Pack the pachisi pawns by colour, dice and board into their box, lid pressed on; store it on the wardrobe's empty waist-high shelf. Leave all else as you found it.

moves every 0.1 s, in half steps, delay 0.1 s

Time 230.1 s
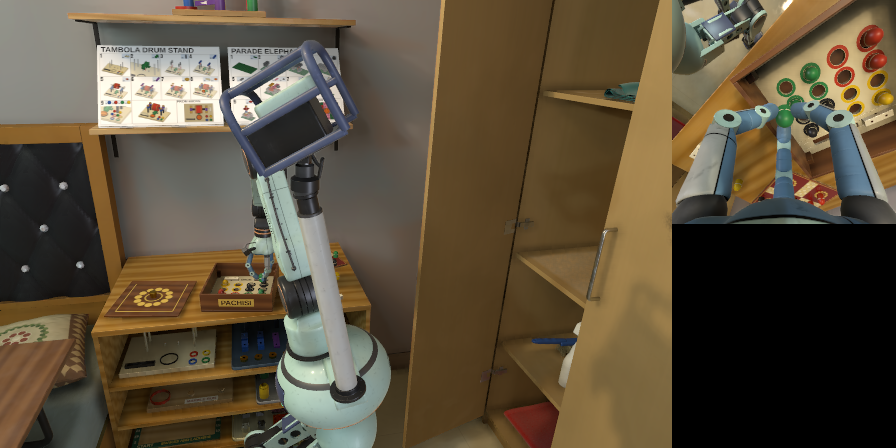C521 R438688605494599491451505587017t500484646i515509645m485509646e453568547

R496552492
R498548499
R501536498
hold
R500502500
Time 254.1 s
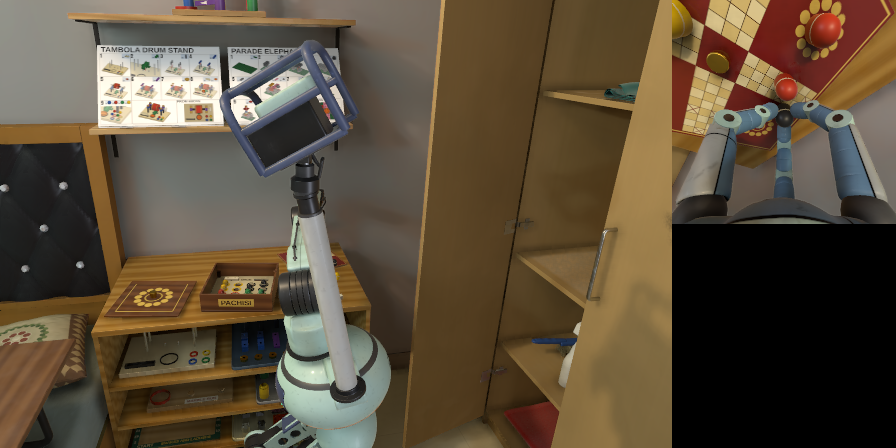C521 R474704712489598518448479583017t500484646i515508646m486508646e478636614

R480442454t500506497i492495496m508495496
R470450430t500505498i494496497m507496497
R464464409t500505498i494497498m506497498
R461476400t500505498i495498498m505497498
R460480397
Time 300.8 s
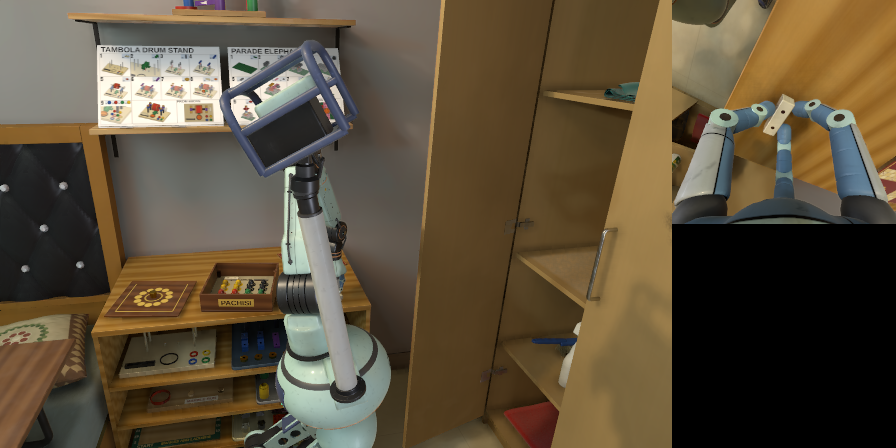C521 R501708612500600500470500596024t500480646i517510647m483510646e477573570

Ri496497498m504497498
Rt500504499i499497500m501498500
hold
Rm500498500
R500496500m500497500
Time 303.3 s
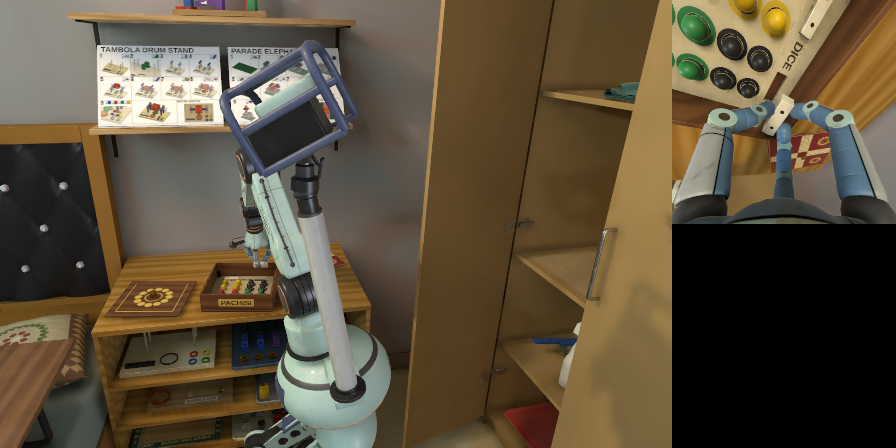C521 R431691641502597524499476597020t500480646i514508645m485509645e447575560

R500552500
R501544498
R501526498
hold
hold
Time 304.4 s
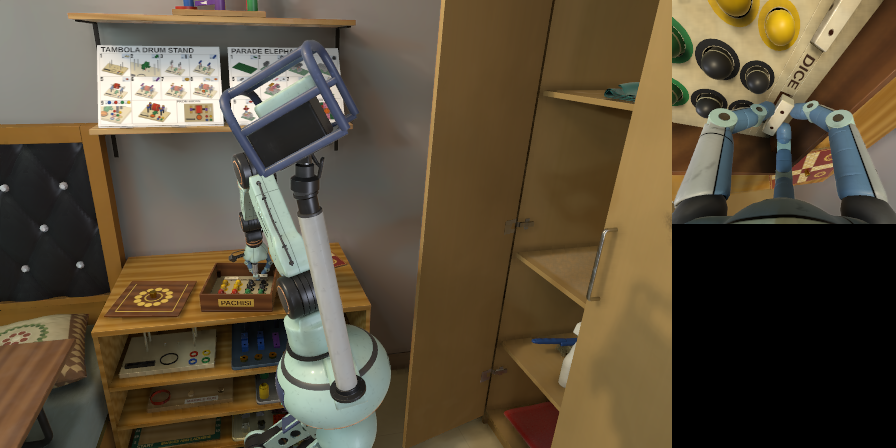C521 R430703641503597524499476597020t500480646i514508645m485509645e443581567

R501506498
R500504500
Rt500503499i498499499m502499499
R500500500t500501500i499499500m501500500
R500496500t500498500i501500500m499500500
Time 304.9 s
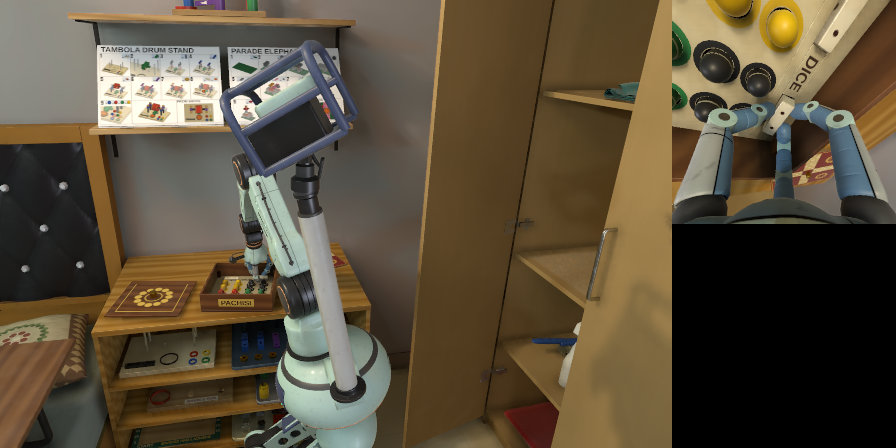C521 R430704641503597524499476597020t500480646i514509645m485509645e443581568

R500492500t500497500i503501500m497501500
R502490501
hold
R500498500i503501500m498501500
Rt500499500i504501501m498501501
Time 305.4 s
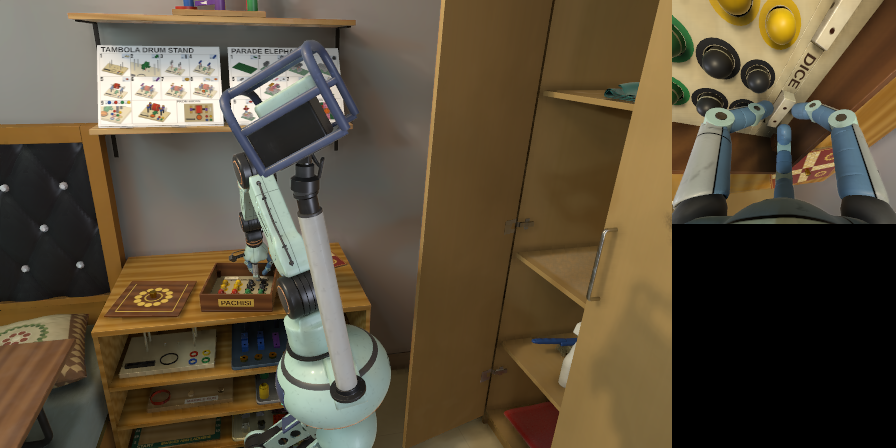C521 R431703641503597524499476597025t500477646i516510645m483510645e444580567

Ri504501501m498501501
R500494500i503501501m498501501
R500472500t500499501i502501501
R498448503499498502500t500493501i507504501m493504501
R483436515496496502500t500491501i508505501m491505501
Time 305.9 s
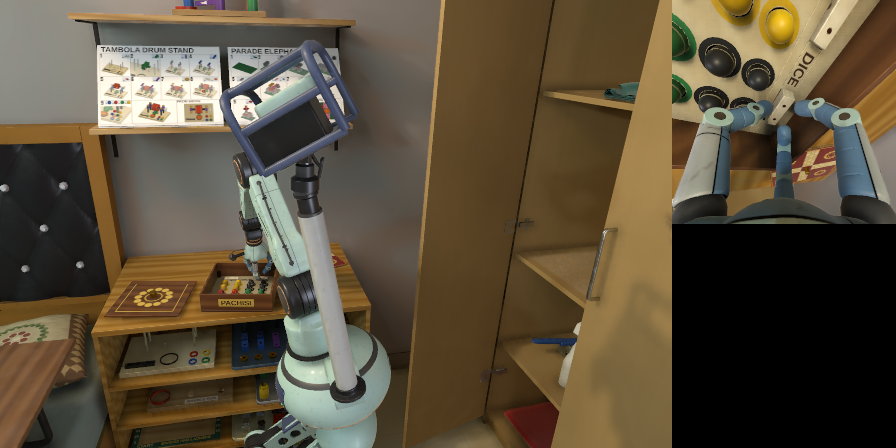C521 R430699641503597524499476597031t500476646i520511646m480512646e445578564

R465440527495496504500t500492500
R458466535495498504500i504503500
R459492533
R474502521
R491502506500498500500
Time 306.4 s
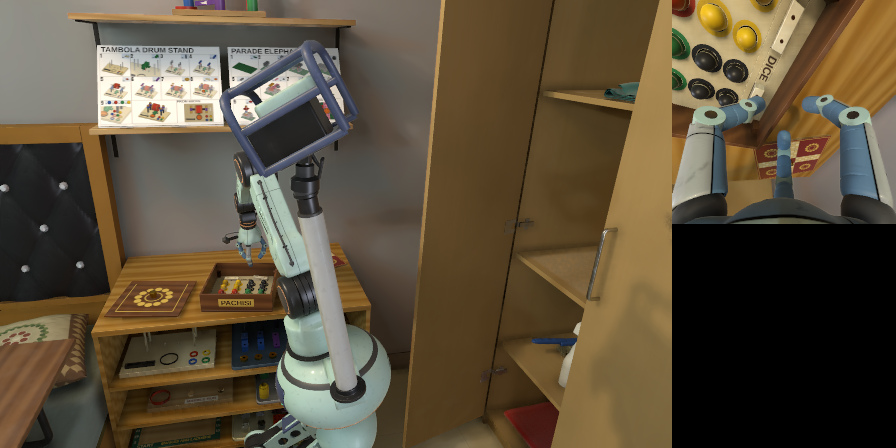C521 R422689648500598521498479598049t500467647i528516647m472516647e444580566

hold
R500500500
R500502500
R500514500
R500526500
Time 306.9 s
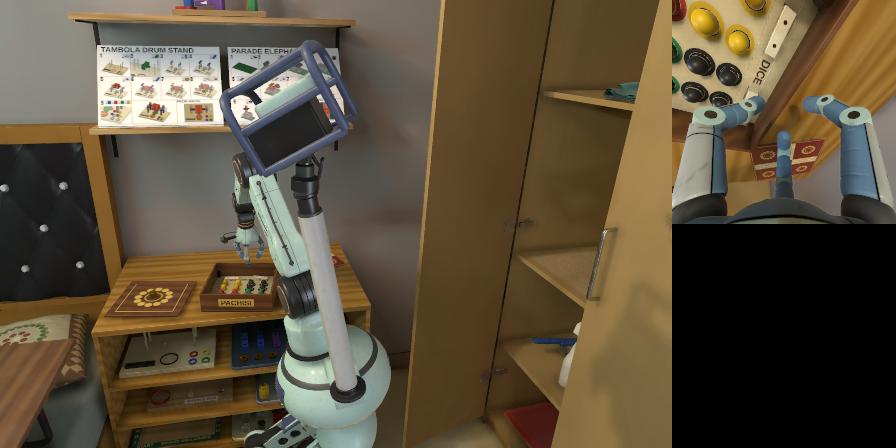C521 R421689648500598521497479598050t500467647i528517647m472517647e444580566

R500532500
R500534500
R503534499
R503534499
R500532500
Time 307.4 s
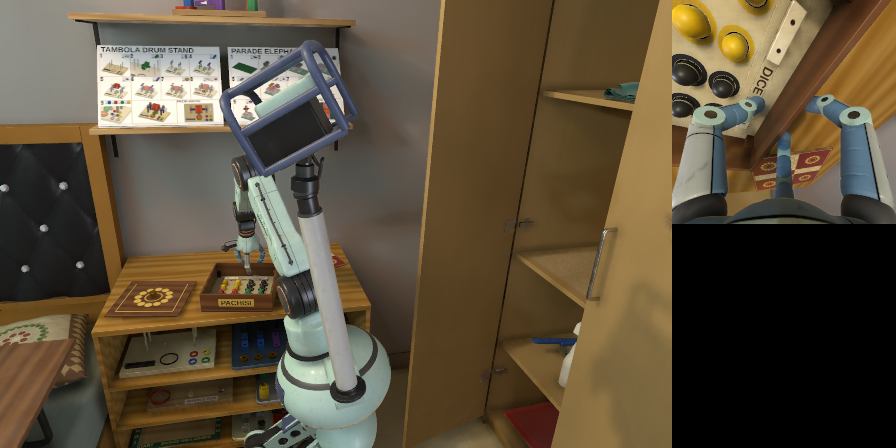C521 R421698649500598521497479598050t500467647i528517647m472517647e442583570

R500530500
R504516501
R510506499
R512500500
R510500499
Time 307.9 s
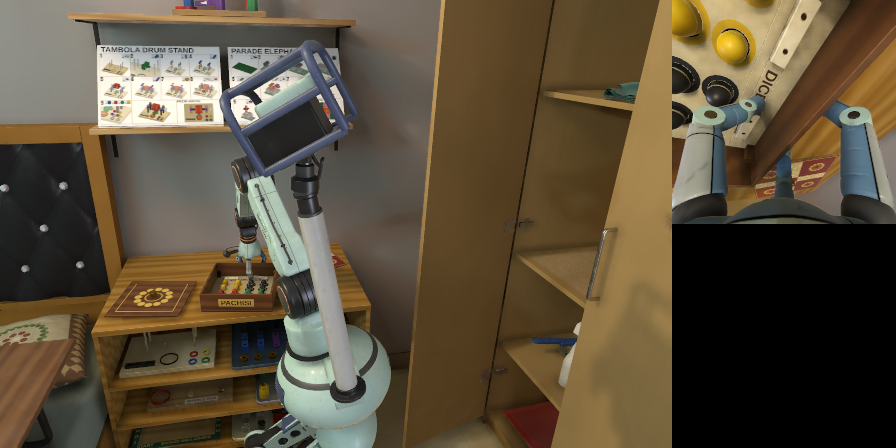C521 R423703648500598521497479598050t500467647i528517647m472517647e441586572

R507500500
hold
hold
hold
R498484499
R497468501
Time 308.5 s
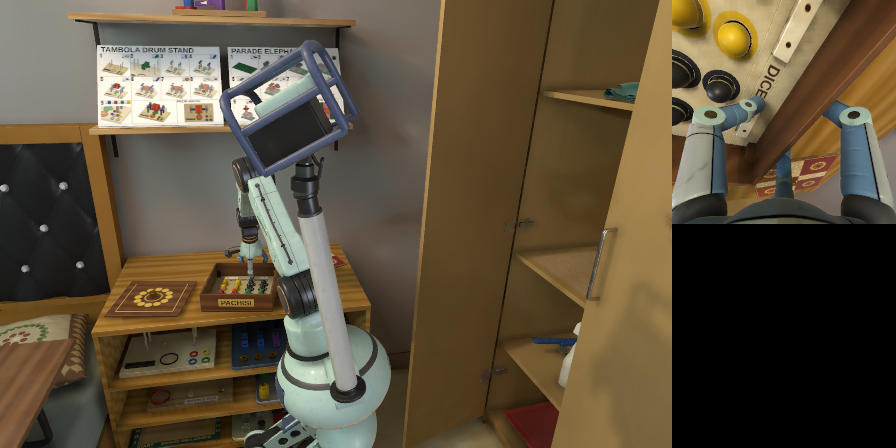C521 R424703649499598521497479598050t500467647i528517647m472517647e442585572

R497446501
R500434500
R502436501
R503456499
R500478500
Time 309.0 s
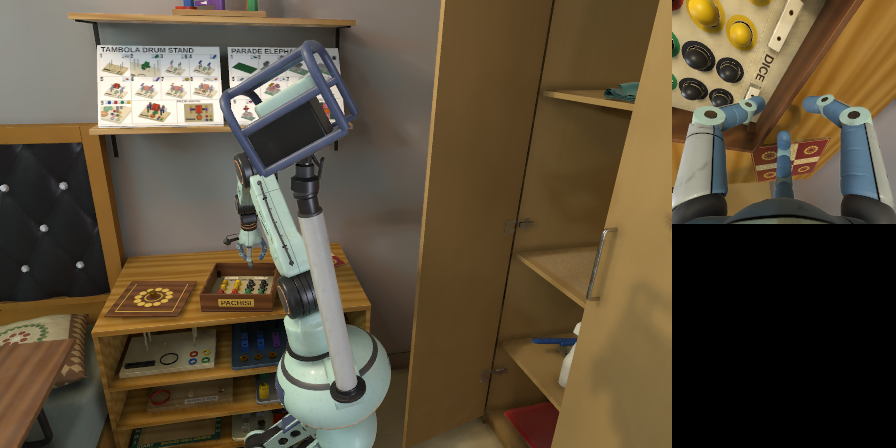C521 R424689648499598521497479598050t500467647i528517647m471517647e445580567

R500492500
hold
hold
R500476493
R498452484499502502500
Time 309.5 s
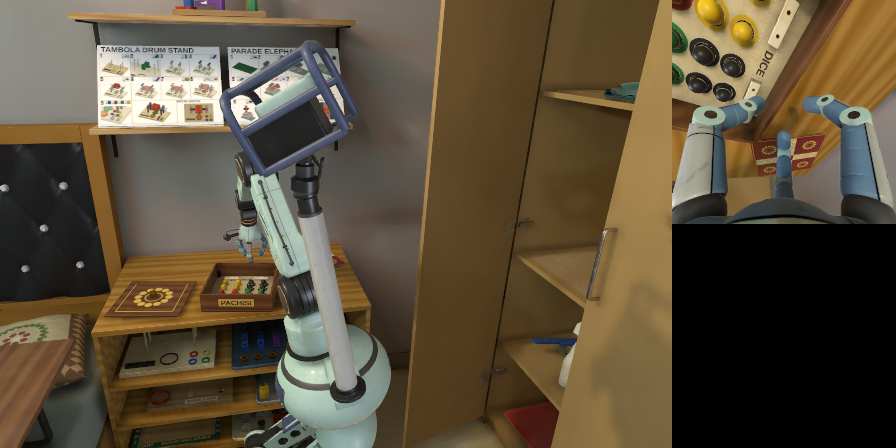C521 R424686648500598521497479598050t500467647i528517647m471517647e446578564

R495456478492512502500
R490474479482522502500
R483476486477528502500
R479470496477528502500
R480470501482522502500
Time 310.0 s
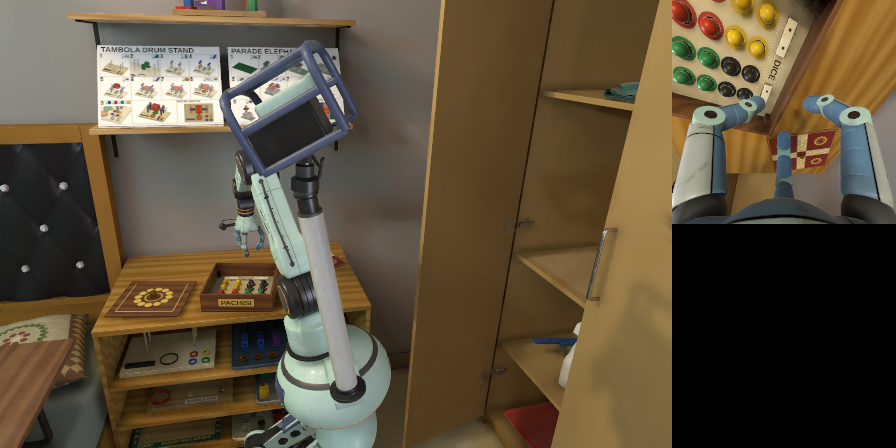C521 R422677643500599510511490599050t500467647i528517647m471517647e446577563

R484476506487514501500
R492488504493508500500
R496496502
hold
hold
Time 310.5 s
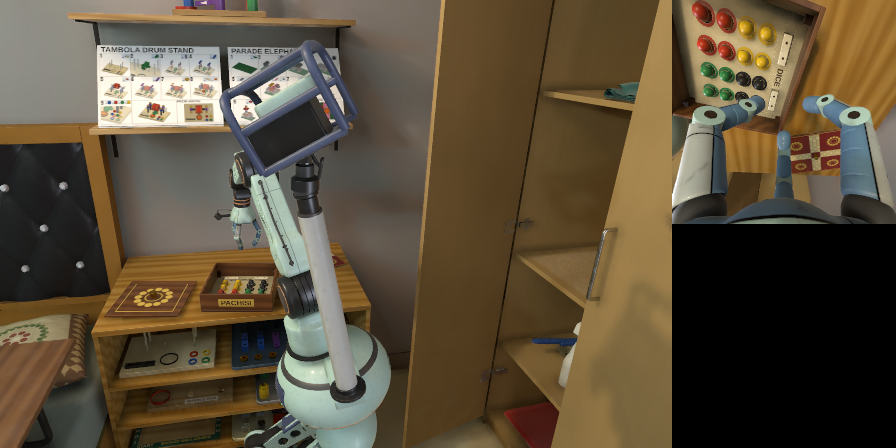C521 R418671644500600500523500597050t500467647i528517647m471517647e445580567

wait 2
R522502517500502500500t500505500i496497500m505497500
R545506537500506500500
R567512554500508500500t500505500i496497500m505497500
R580516564500510500500t500505500i495497500m505497500
R586520569500510500500t500505500i495498500m504497500
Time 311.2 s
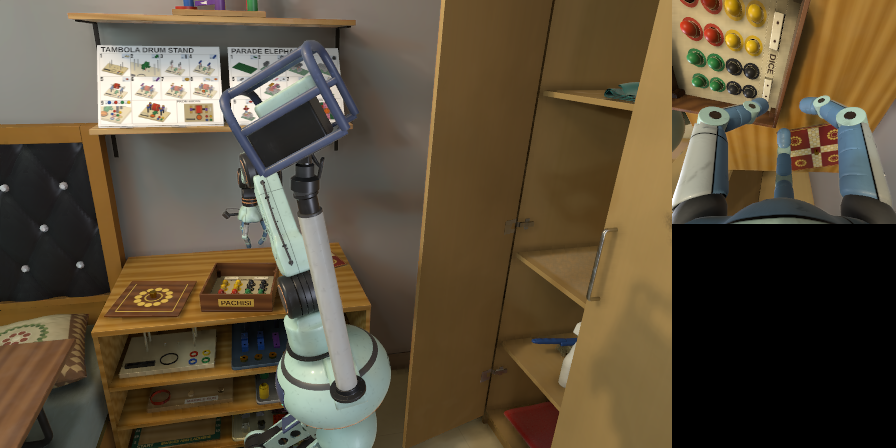C521 R427673650500600500526500596041t500472647i525514647m476514647e448581572

R585524571500510500500t500502499i497499499m504498498
R585528571501510498500t500505498i494497497m507496497
R585532568501510498500t500502500i498498499m503498499
R583534567503510499500t500504499i495497498m505497498
R583538567502512501500m503498499
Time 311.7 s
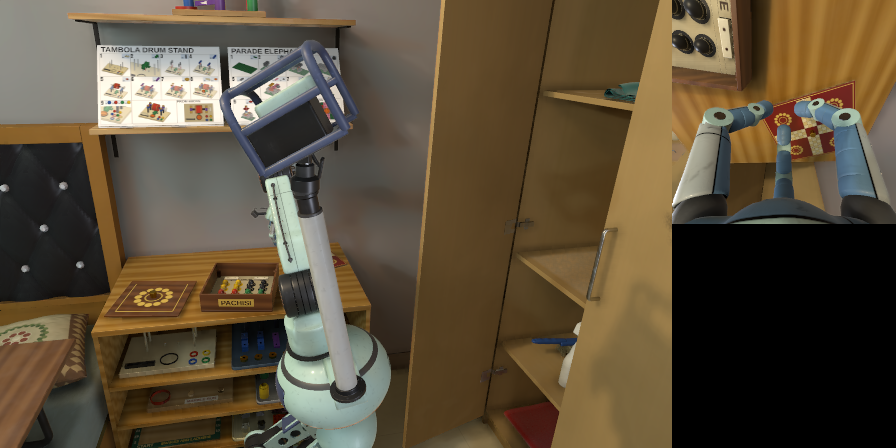C521 R450679669500600499535501593026t500478645i518511645m483510645e457591587

R581542566500512500500t500499501i502501502m497502502
R580546564501510498500
R576550562501510498500
R568548557503510499500m498501500
R545548537
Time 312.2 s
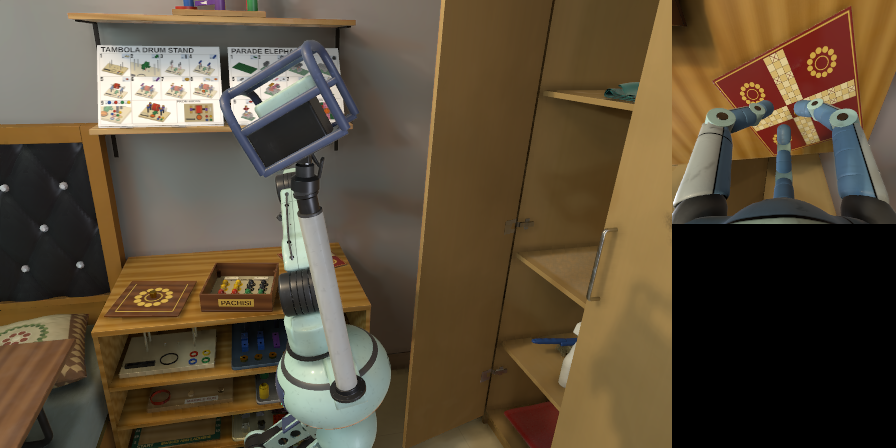C521 R471691686500600499545501589029t500477647i519511647m481511647e469608603

R519542515
R507526504
R502508501500500500500
hold
hold
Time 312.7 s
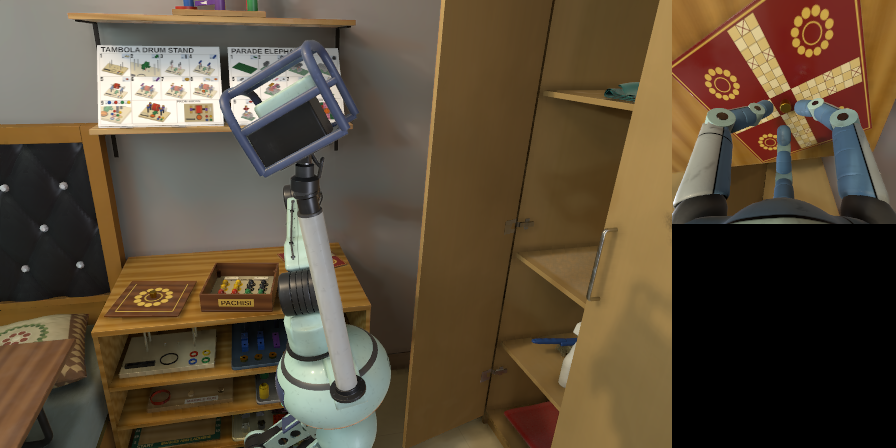C521 R478699692500600500547500588029t500477647i520511647m480511646e473616607

R502516501
R505530503
R505536503
R502532501
R498520499
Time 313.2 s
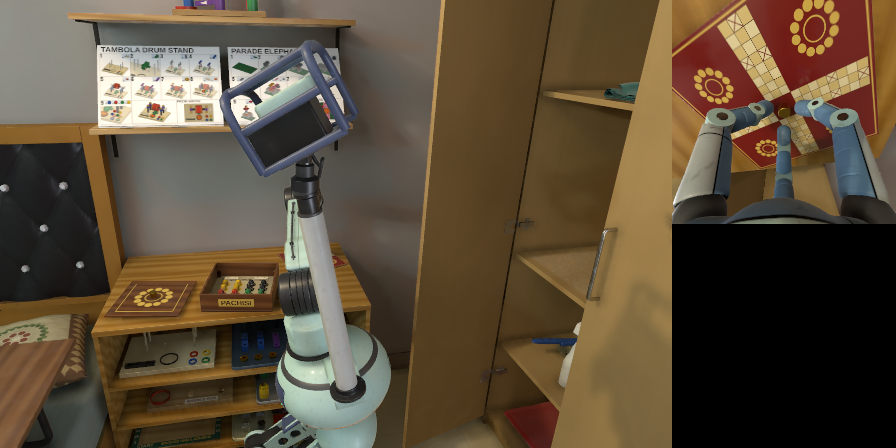C521 R479704692500600500547500588029t500477647i520511647m480511646e473619609

hold
R500502500
Rt500506500i495497500m504498500
Rt500512500i490494500m510495500
Rm510494500
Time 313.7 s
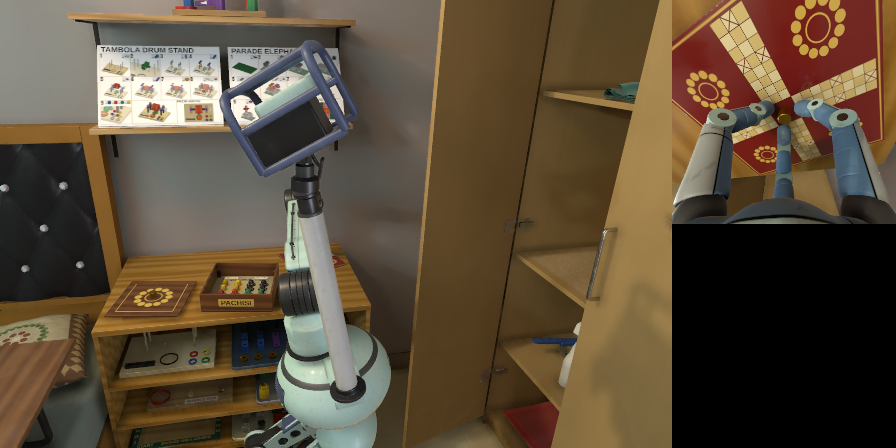C521 R478707692500600500547500588025t500480647i518511647m482511646e473620609

Rt500504498i495497497m505497498
Rt500508495i489493493m510494494
Rt500514492i482490488m517490489
Rt500515493i482489489m517490489
Rt500514493i482490489
hold
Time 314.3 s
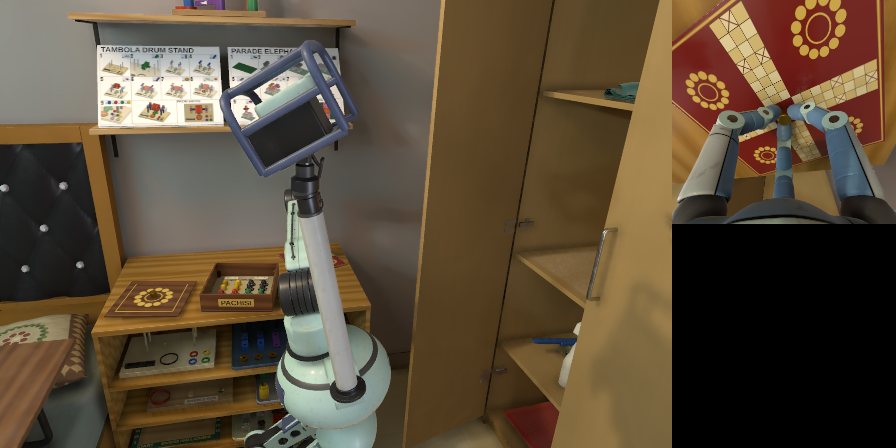C521 R478707692500600500547500588010t500488646i511507645m488507645e473620609

hold
R501478496
R497452486500502500500
R488432468500504500500
R475426450500508500500
R460430433500512500500
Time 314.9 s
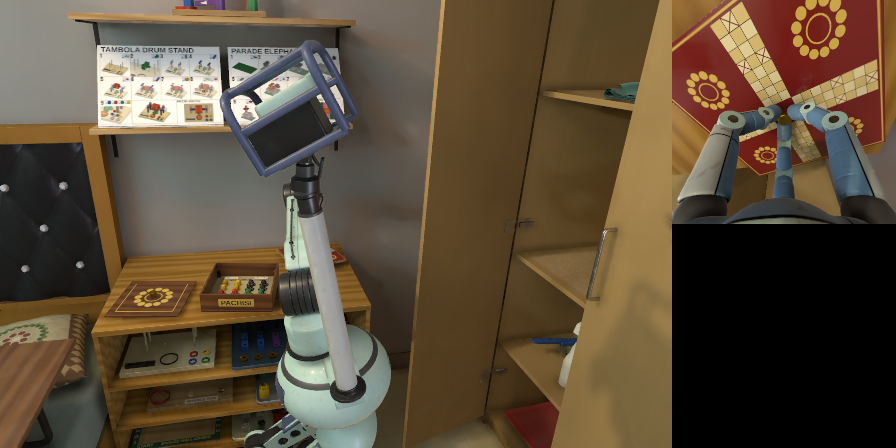C521 R477699689500600500548500588010t500488646i511507645m488507645e472612605

R449440421500516500500
R439458414498516499500
R435476414498516499500
R431490416500516500500
R427496414499516502500
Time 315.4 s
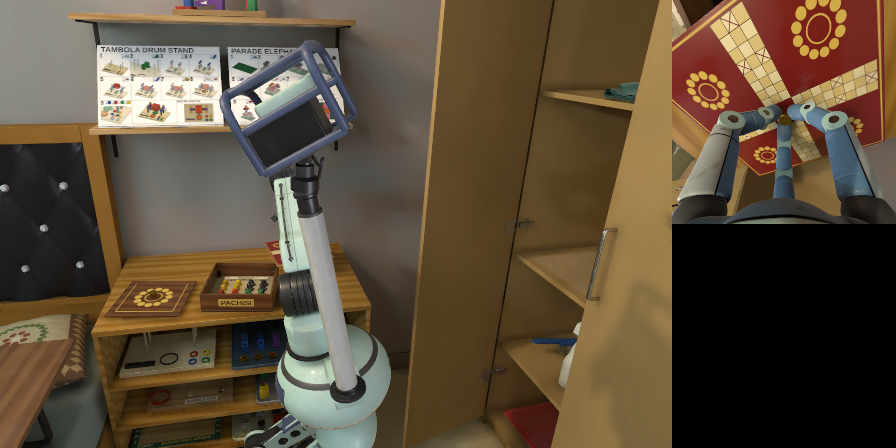C521 R464686668500600501560499580010t500488646i511507645m488507645e463590588

R426498413497516501500
R426498416497516501500
R428498417500516500500
R427498414500516500500
R426498413499516502500
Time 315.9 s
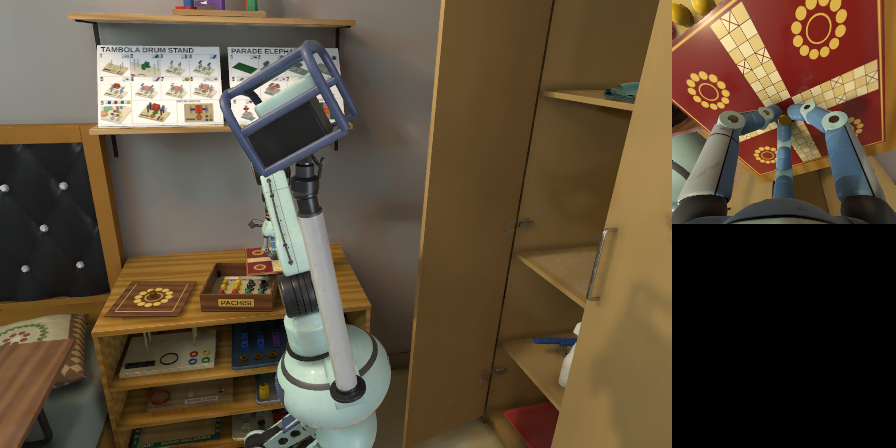C521 R444686645500600501571499570010t500488646i511507645m488507645e453579571

R426498416497516501500
R428498417497516501500
R435500424499514502500
R452508442499510502500i483489489m517489489
R469514463500506500500
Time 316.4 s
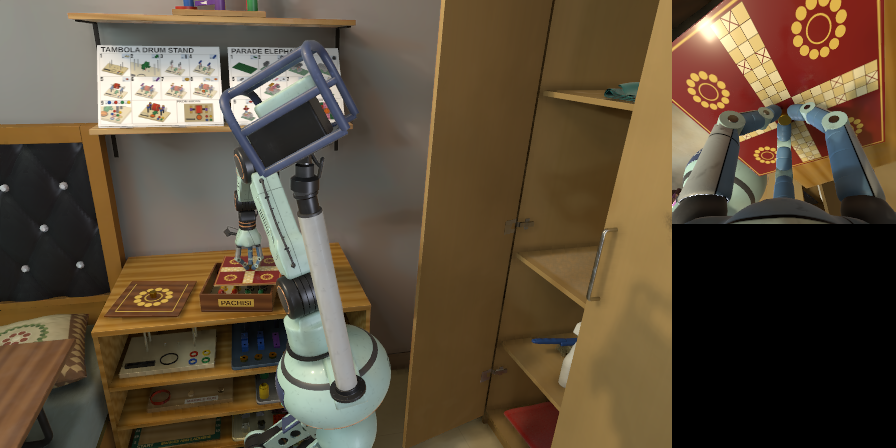C521 R424686622500600500581499559010t500488646i511507645m488507645e447573555

R485510483500504500500
R494504494
hold
hold
R494506508497500501500
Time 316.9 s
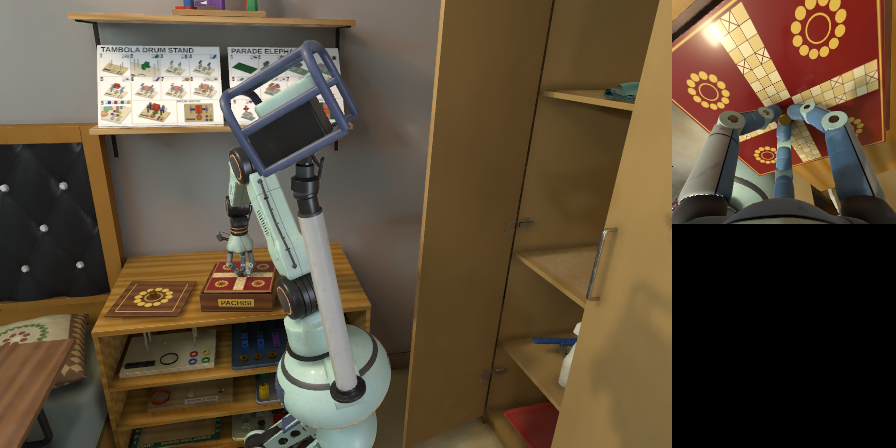C521 R420688617500600500583499556010t500488646i511506645m488507645e445573553

R490514515496500502500
R492522512
R498528503
R501532498
R500536500t500510495i487492493m513492492
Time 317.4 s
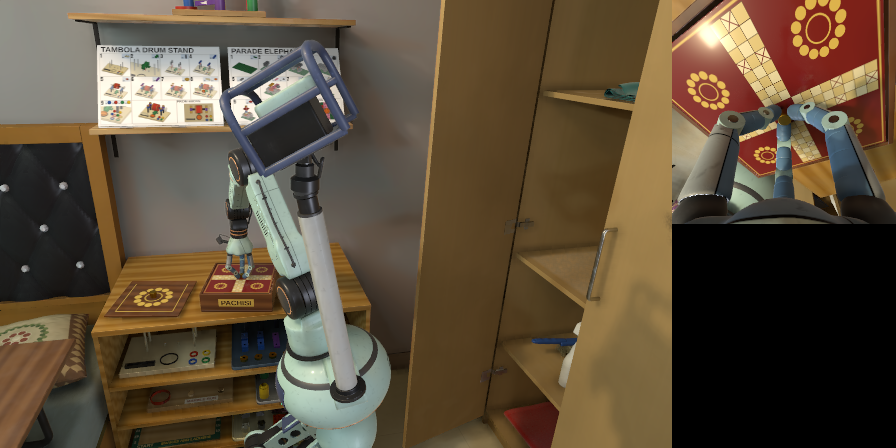C521 R419693619499600499582501557010t500488646i511506645m488507645e443576558

R500524500t500503499i496497498m505497498
Rt500499500i501500500m499500500
Rt500497500i503502500m497502500
Rt500495500i504503500m496502500
Rt500493500i506504500m494504500
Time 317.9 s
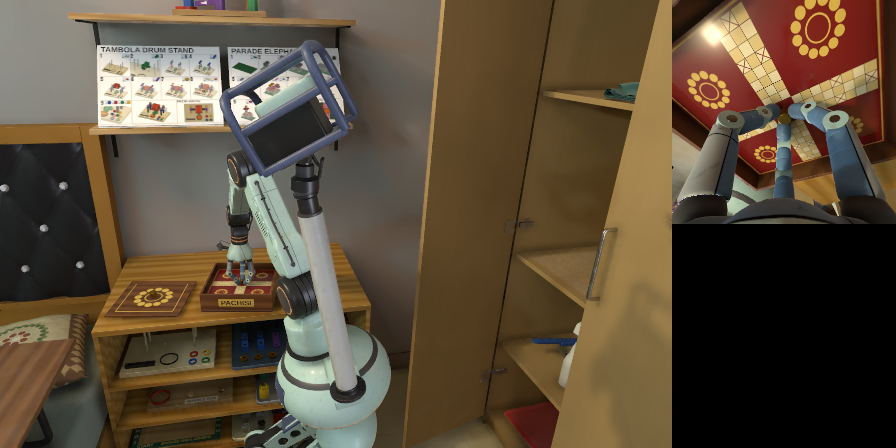C521 R419697619499600499582501557015t500485646i514508646m486508646e442577559

Rt500494500m496503500
hold
Rm499500500
Rm499500501
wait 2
R497474501
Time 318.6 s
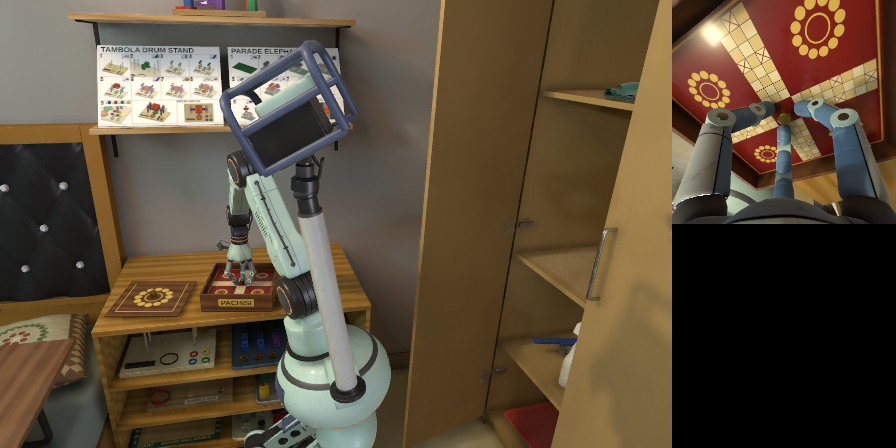C521 R419697619499600499582501557028t500479646i519511646m481511646e442577559

R491450499500498500500t500495501i504502501m496502500
R464448493500488500500
R434466488500476500500i503502500
R409480485500468500500t500498500
R398492483500466500500
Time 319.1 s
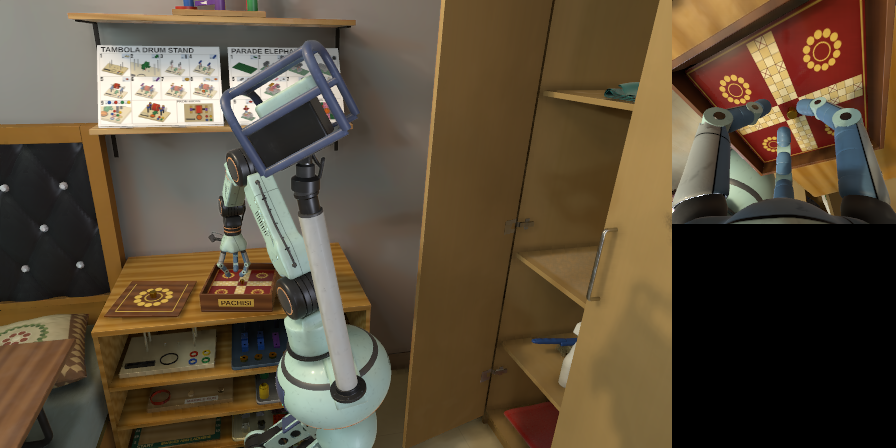C521 R411688618500600499577501564036t500474647i522513647m478513647e442575555

R394498483500464500500
R395502481500464500500
R393504480501464503500
R392506482501464503500
R394510483500464500500
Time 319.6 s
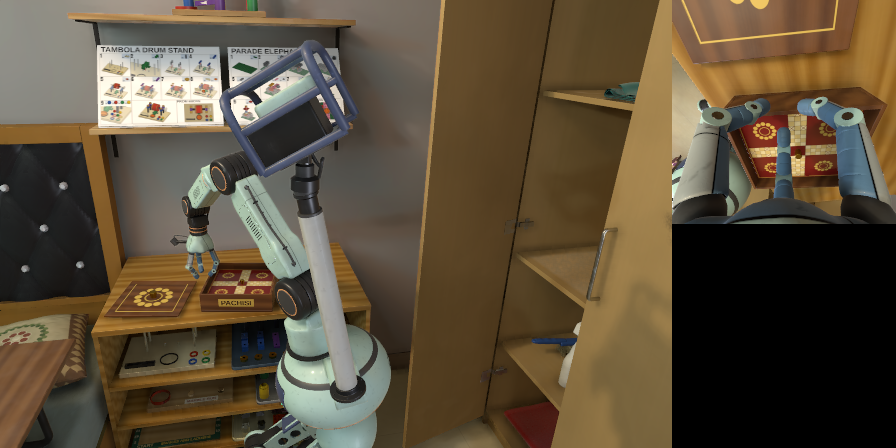C521 R383687613500600499552500586037t500473647i523513646m477513647e431582555

R394514483500466500500
R393518480501466503500
R397520482501466503500
R398522483501466503500
R410526484501470503500
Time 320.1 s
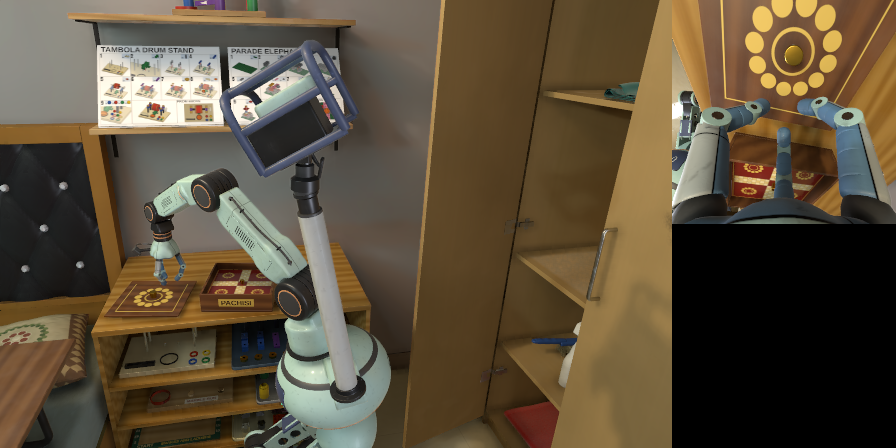C521 R354691608501600500521500598037t500473647i523513646m477513647e416596558

R440532489502480501500
R472536496500490500500
R491524499
hold
hold
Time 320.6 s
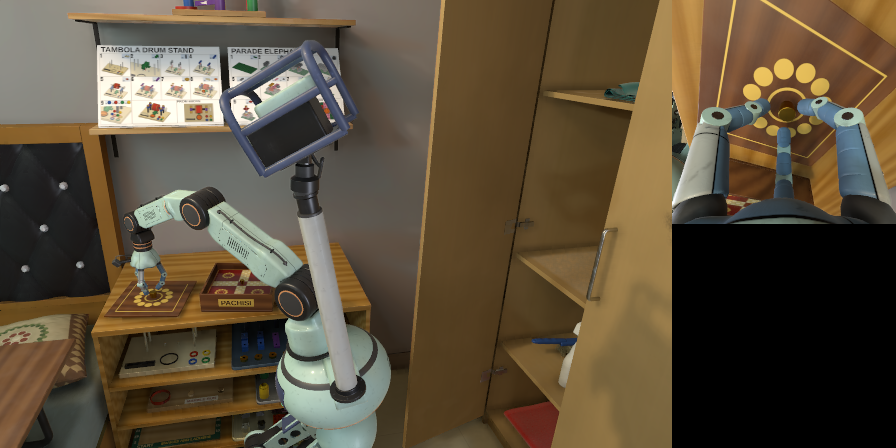C521 R340699606501600500505500600037t500473647i523513646m477513647e407609559

hold
R507510507
R513522513
R509532511
R502534504
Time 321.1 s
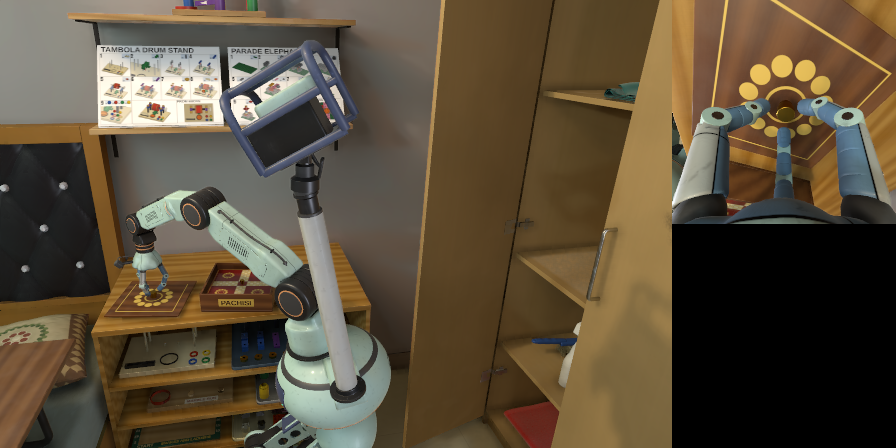C521 R342701607500600500506500600037t500473647i523513646m477513647e408609560

R500524500
hold
hold
Rt500505500i496498500m504498500
R498502499
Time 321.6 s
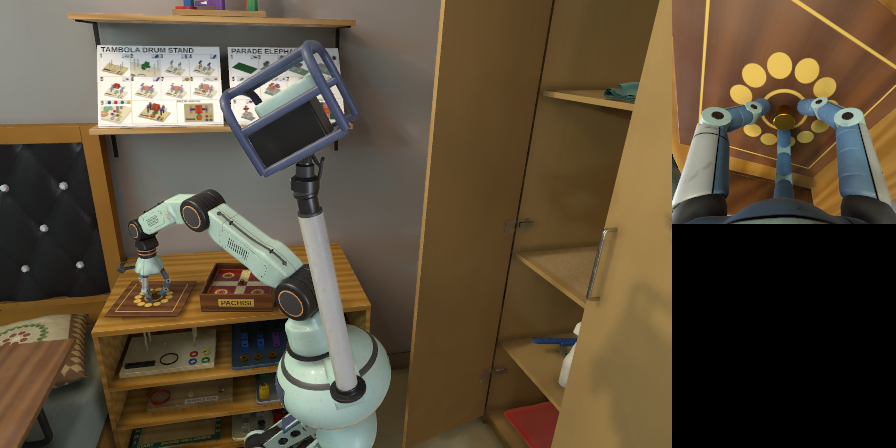C521 R342705608500600500505500600037t500473647i523513646m477513647e407611561

Rt500506500
Rt500506500i496497500m504497500
Rt500506500m504497500
Rt500506499i496498500m504497500
Rt500506500i501500500m505498500
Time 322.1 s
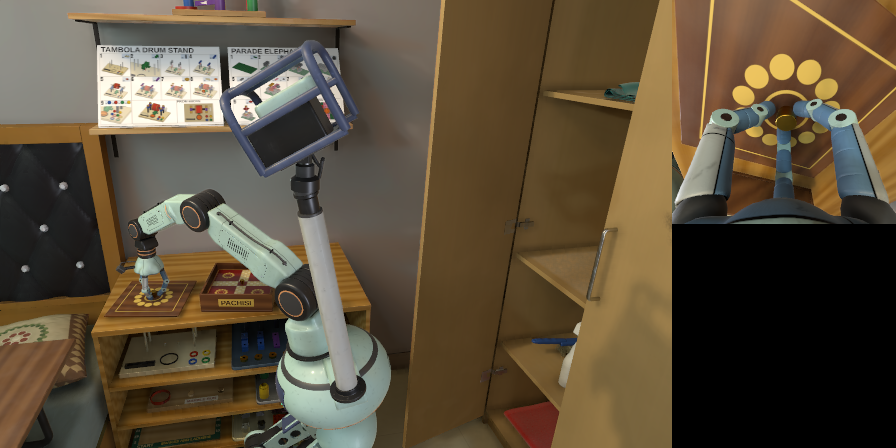C521 R342705608500600500505500600024t500481647i518510647m483510647e407611561

Rt500506500i501500500m501500500
Rt500504498i494497497m506497497
Rt500513492i481489490m518490489
Rt500521487i471484481m528483480
Rt500521487m528484480
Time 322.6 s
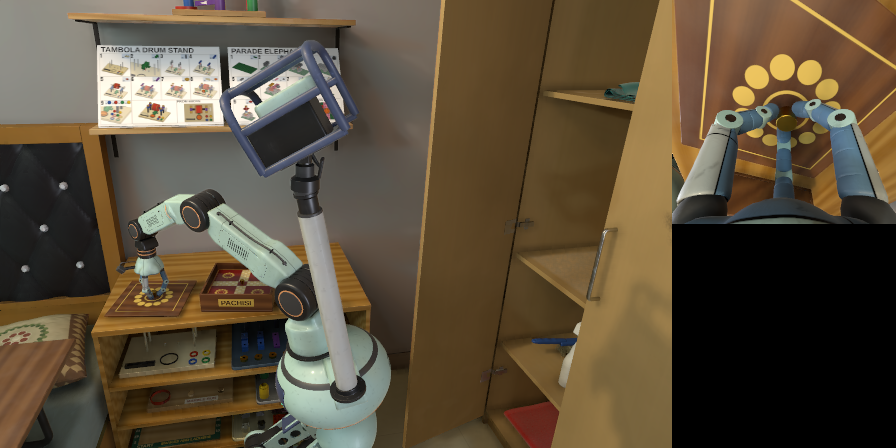C521 R342706608500600500506500600017t500486645i516509646m485508646e407611561

Rt500519489i474486484m526486483
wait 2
R507476497
R513452494
R533430493t500521488i471485481m528484480
R554422495t500522486i470484479m530484478
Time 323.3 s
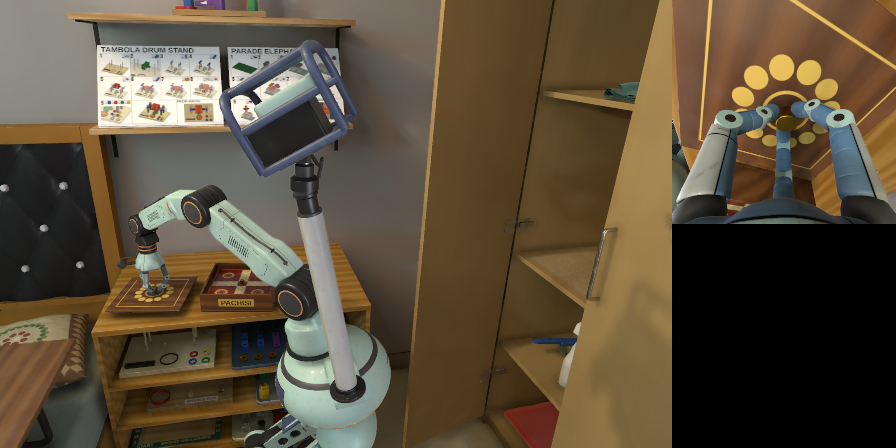C521 R344699607500600500505500600017t500486645i516509646m485508646e409607560

R575426499
R592440506
R603460515
R609478524
R607490530
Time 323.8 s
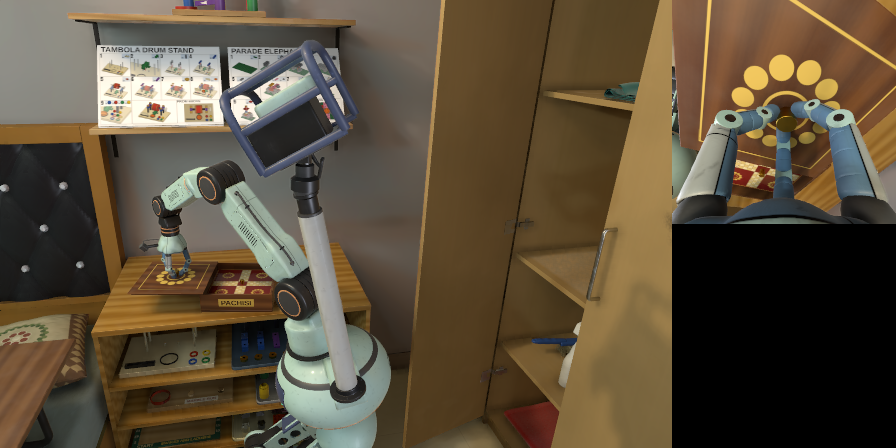C521 R366685608500600500505500600017t500486645i516509646m485508646e423588555

R611496532
R609498531500502500500
R609498531
R609496531
R611498532
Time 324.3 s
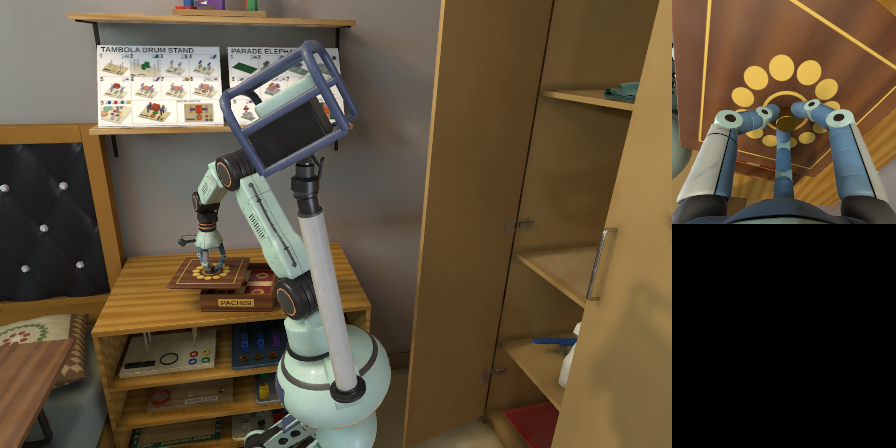C521 R396684617499600500506500600017t500486645i516509646m485508646e436578554

R606498532
R598500529
R574508522
R546514514
R522512507t500521487i470485479m529483478
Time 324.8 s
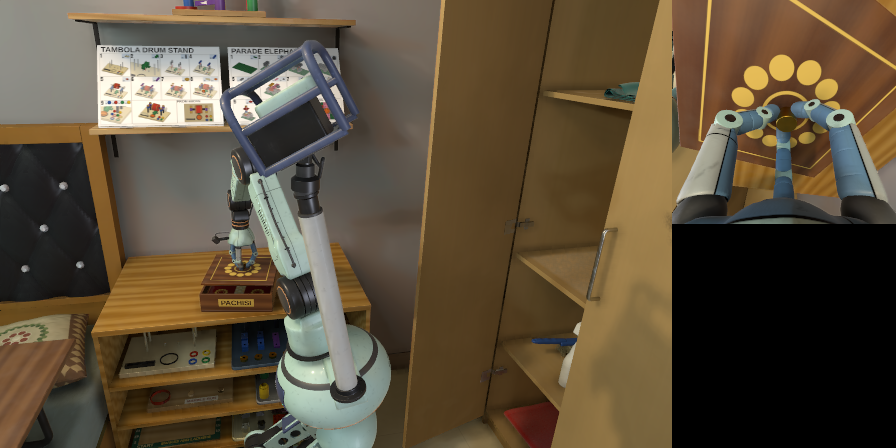C521 R420685624499600500506500600017t500486645i516509646m485508646e445574556

hold
R500498500501500498500
hold
hold
R493500486
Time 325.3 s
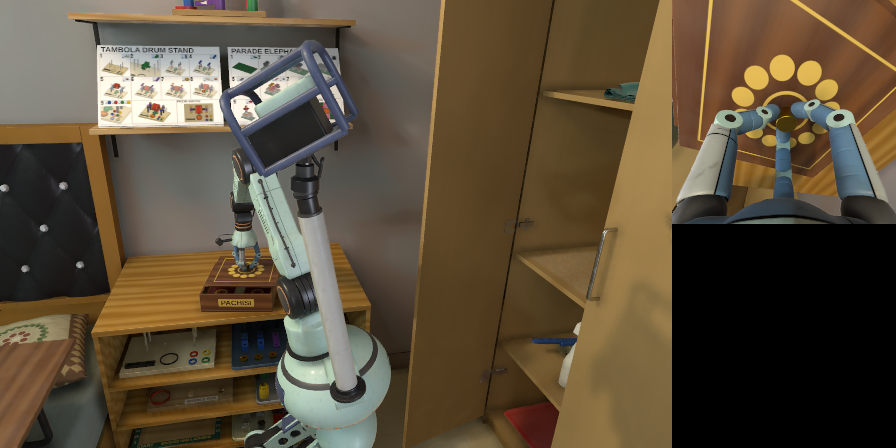C521 R422687624500600500506500600017t500486645i516509646m485508646e446574557

R484504473501500498500
R483506472503500499500
R485508478
R494512487
R498516496
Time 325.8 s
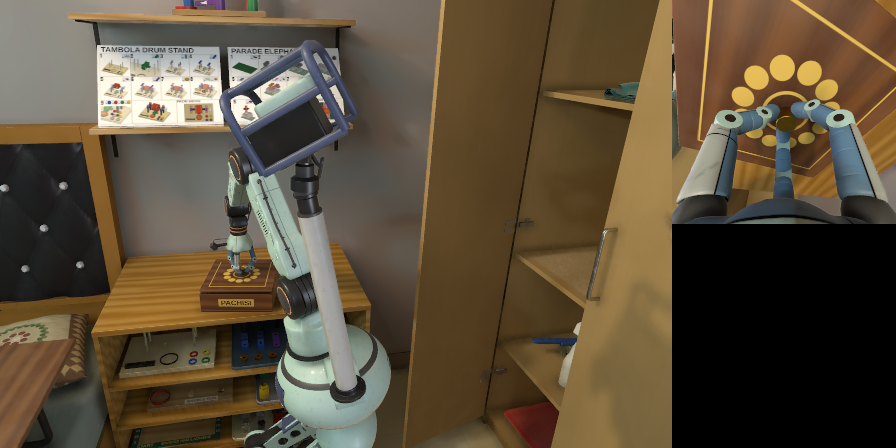C521 R419689619500600501506499600017t500486645i516509646m485508646e445574554

R498518499
R500518500
R500526500
R500532500i471483479m530484479
hold
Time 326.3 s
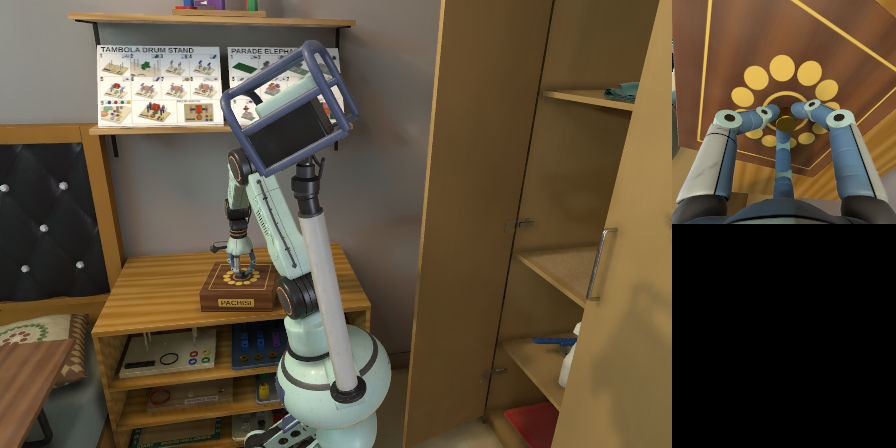C521 R419691619500600502506498600017t500486645i516509645m485508645e444574555

R499532497
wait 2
R499516497
R500502493
R504498472498496499500
R509498446500492500500
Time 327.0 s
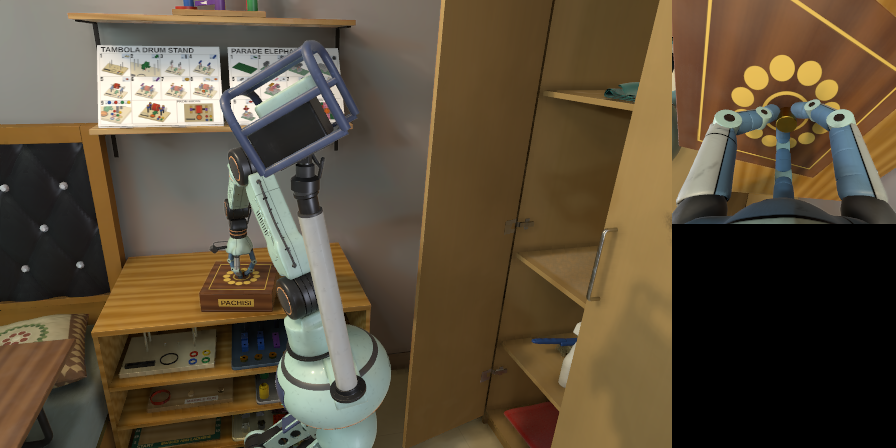C521 R419691619500600502506498600017t500486645i516509645m485508645e444574554

R515498431500490500500
R515498431498490499500
R515498431498490499500
R515498431500488500500
R515498433500488500500
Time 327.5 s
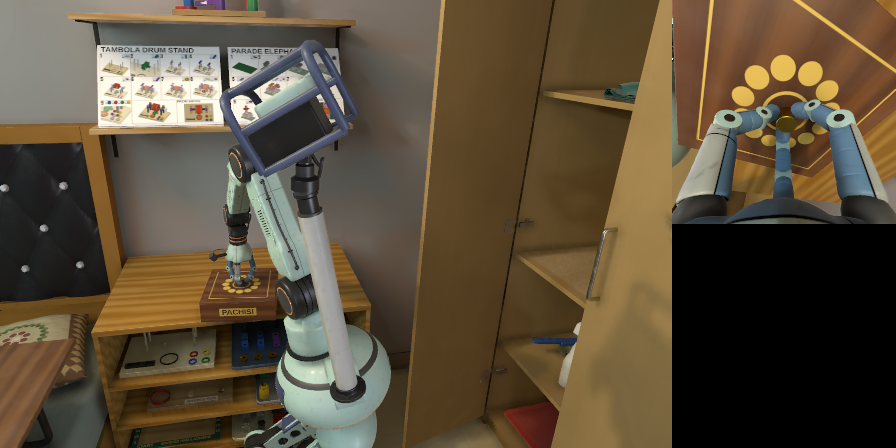C521 R421691603500600502498498600017t500486645i516509645m485507645e447569543

R513498437498490499500
R510498449497492501500
R508500462498494499500t500517491i477487485m523488485
R506500480t500506497i492495496m509495496
R503500492t500499500i501500500m499500500
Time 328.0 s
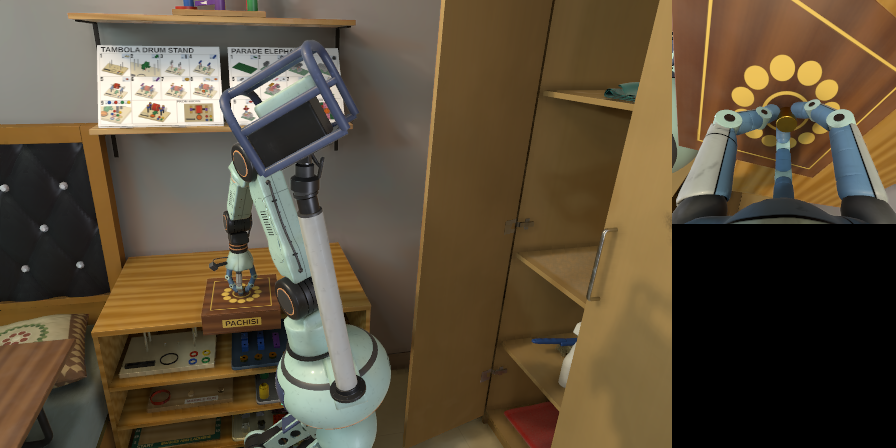C521 R424691588500600502490498599017t500486645i516509645m485508645e452566534

Rt500497500i502501500m497501500
Rt500495500i503502500m496502500
hold
Ri502501500
hold
